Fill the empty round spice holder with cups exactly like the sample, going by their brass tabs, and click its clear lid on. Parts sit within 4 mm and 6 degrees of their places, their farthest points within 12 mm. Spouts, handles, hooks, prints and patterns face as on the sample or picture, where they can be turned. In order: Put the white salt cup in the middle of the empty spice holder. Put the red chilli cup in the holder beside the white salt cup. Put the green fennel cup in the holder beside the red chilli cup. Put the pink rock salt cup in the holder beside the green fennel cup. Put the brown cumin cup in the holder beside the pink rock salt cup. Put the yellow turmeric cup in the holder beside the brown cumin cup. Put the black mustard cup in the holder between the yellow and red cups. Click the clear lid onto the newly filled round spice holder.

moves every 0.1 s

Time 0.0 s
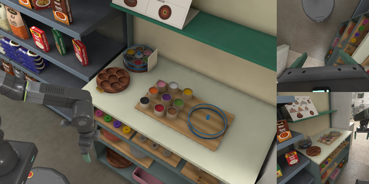C549 R456755386500600500512500599110e376651395

R499499500
B503500500
B509499500
B519498500
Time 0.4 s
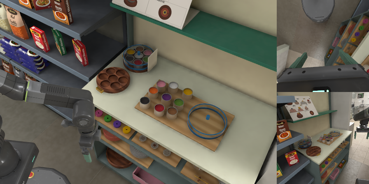C549 R458755386500600500512500599110e377651394

R501501499 B529496500
B538495500
B546495500
B553494500
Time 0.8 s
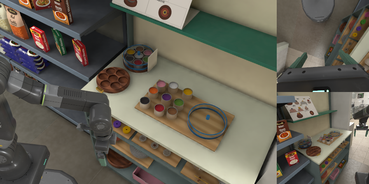C549 R475755382500600500512500599110e392651391

B558493500
B563493500
B566492500
B568492500
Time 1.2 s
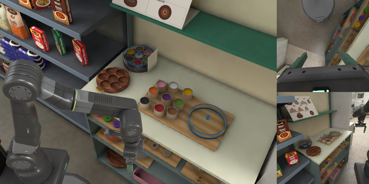C549 R502755375500600500512500599110e418651384

B569492500
B568492500
B566492500
B562493500
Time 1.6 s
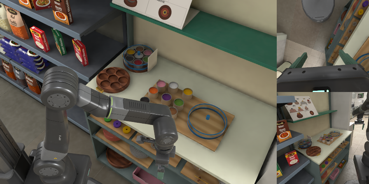C549 R531755368500600500512500599110e447651377

B557494500
B551494500
B544495500
B535496500
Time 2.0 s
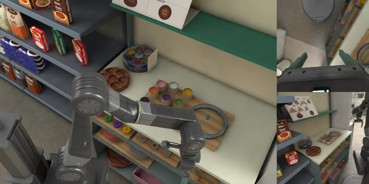C549 R552755363500600500512500599110e469651372

B526497500
B518498500
hold
hold
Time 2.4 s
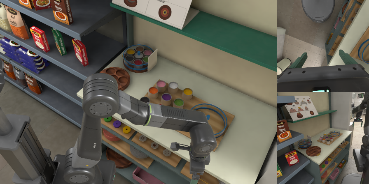C549 R558755362500600500512500599110e477651370

hold
hold
hold
hold
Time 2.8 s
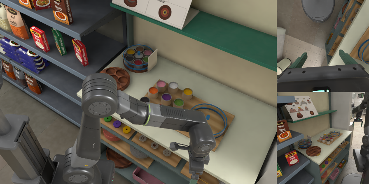C549 R557755362500600500512500599110e477651370

hold
R499500505
R499501511
R498504521
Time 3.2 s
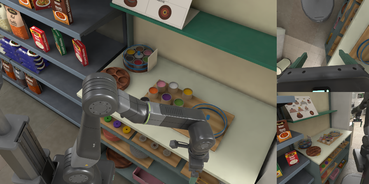C549 R557756365500600500512500599110e477651371

R498505531500499500500
R498507542500497500500
R498508550500496500460
R498509553500496500500
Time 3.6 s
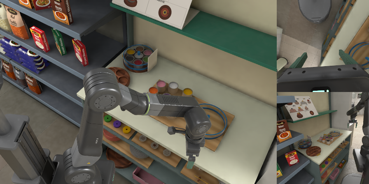C549 R557759384499600499508501600110e478652376

R498509554501495500500
R498509554501494500500
R498509554501494499500
R498508554501495499500
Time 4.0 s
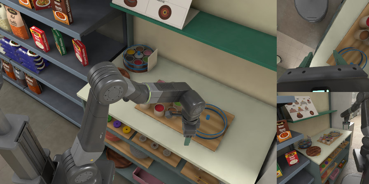C549 R556763408500600499499501600070e481654385

R498508553501495500500
R498509553501494500500
R498509553501494500500
R498509553500495500500
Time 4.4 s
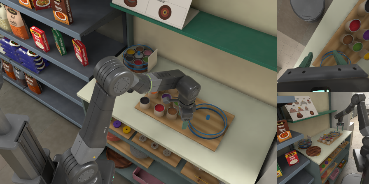C549 R556767431500600500491500600070e485658396

R498509553500495500500
R498509553501494500500
R498508553501494500500
R498508553501494500500
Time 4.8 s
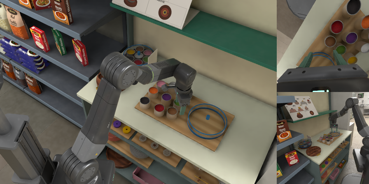C549 R555771455500600499483501598070e489665409

R498509553501495500500
R498509553501495499500
R497509553501494499500
R497509553501495500500
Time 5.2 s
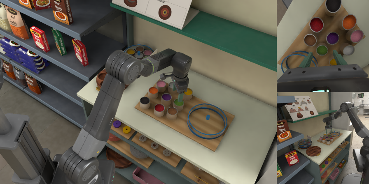C549 R555776478500600500475500597070e491674423

R498509551500496500500
R499508546500497500500
R498508541501498500500
R498508533
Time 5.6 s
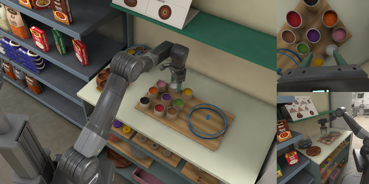C549 R554780498500600500471500596070e493686436

R499507526
R499506520
R499506514500499500500
R499506507
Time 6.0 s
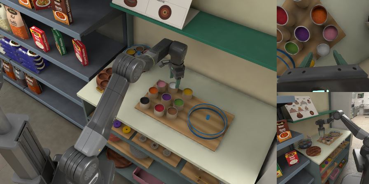C549 R554783506500600499470500595070e494693442

R499505502
hold
hold
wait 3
R499498498
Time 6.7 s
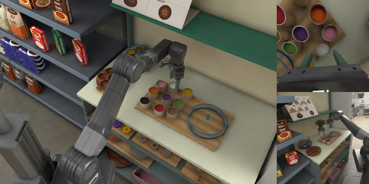C549 R554784506500600500470500595070e494694443

hold
hold
hold
R498504499
R498510499501500499500
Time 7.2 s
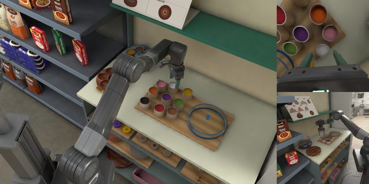C549 R554784506500600500470500595070e494694443

R498516500
R499519499
R499515499
R499509499
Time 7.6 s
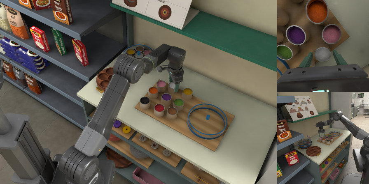C549 R554792506501600500470500595070e495696444

R499504499
hold
hold
R499498499500500500481
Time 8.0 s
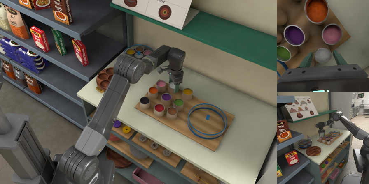C549 R554793506501600500470500595070e495697444

hold
hold
hold
hold
R499494499
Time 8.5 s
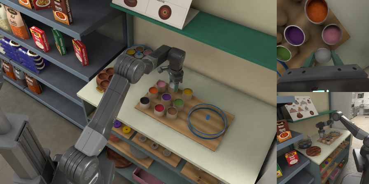C549 R554793506500600500470500595055e495697444

R499488499500500500495
R499477499
R499469500
R495468500
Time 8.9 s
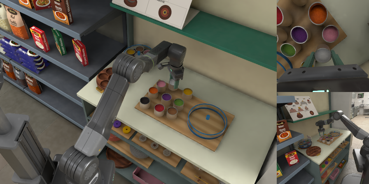C549 R554784506500600500470500595055e494693443

R488473502
R475482505500499500500
R462487508
R452492510500498500500
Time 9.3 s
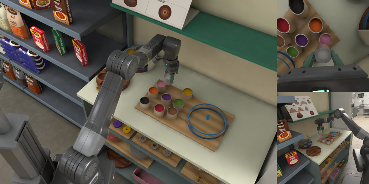C549 R544776509500600500469500595055e487687441

R447495512500498500500
R445497512500498500500
R445498512500498500500
R446499512500498501500
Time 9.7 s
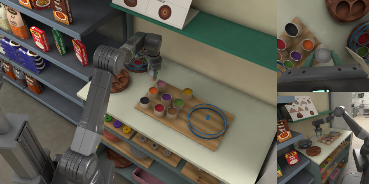C549 R521775514501600500466500594055e474681441

R446499512500498501500
R446499512500498500500
R445499511500497500500
R446499512
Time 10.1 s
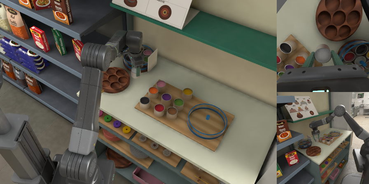C549 R497775520501600500463500593055e462678442

R447499512501498500500
R452500511
R458501509500499501500
R465502507500499501500
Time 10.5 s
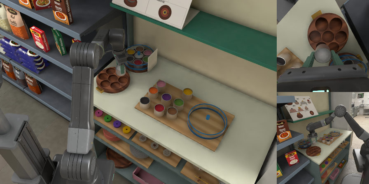C549 R476775525501600500461500592055e452678444

R472502506
R479503504
R485504502
R492504501
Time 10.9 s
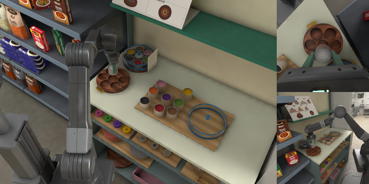C549 R466777527501600500461500592055e448679445

R497504500
hold
hold
hold
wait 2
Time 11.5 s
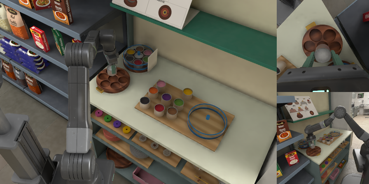C549 R465778528500600501461500592055e447679445

R502500499
hold
hold
hold
R501503498
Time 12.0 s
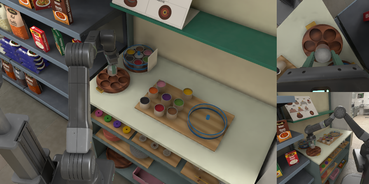C549 R466779528500600500461500592055e447680445

R501509498
R501515498
R500519498
R500518499
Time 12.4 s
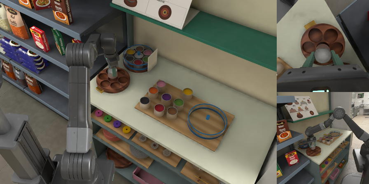C549 R466785527500600500461500592055e447682447

R500516499
R500513499
R501510499
R501507499
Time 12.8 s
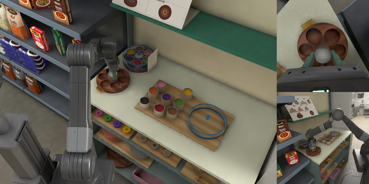C549 R466791527500600500461500592055e447684450

R501505499500500500510
R500502499500500500507
hold
hold
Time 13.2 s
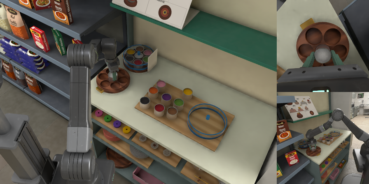C549 R466792527500600500461500592061e447685450

hold
hold
R501498499
R501494499
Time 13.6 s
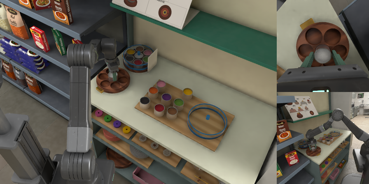C549 R466792527500600500461500592062e447685450

R500489499
R500481499
R502476497
R508479492
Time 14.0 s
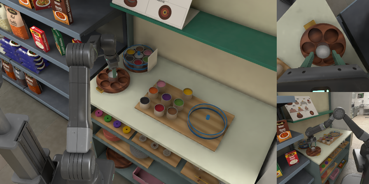C549 R466784527500600501461500592062e447682447

R516486484
R526492476
R534495469500500500508
R538497465
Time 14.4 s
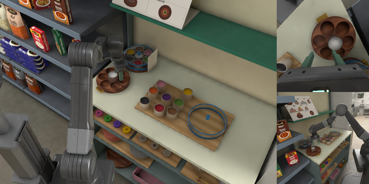C549 R478781516500600501461500592062e452675441

R539498463
R539499463
R539499463
R540499463
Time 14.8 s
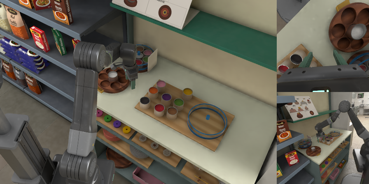C549 R495781500500600501460499592070e460669433

R540499462
R539500462499500500500
R539500463
R539500464
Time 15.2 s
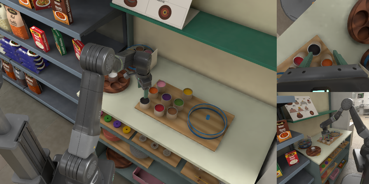C549 R512781484500600500460500592070e468666425

R538500464
R534500467
R529501471
R524502477
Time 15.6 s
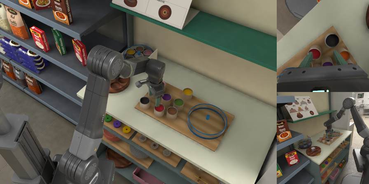C549 R526782471500600500461500592070e476665419

R520502481
R515503485
R510505489
R505505494
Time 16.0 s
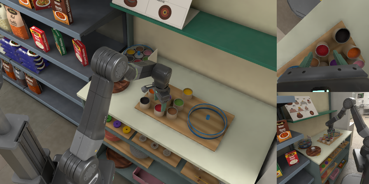C549 R532784466500600500461500592070e480665418

R501504497
R500502499
hold
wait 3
R499499499
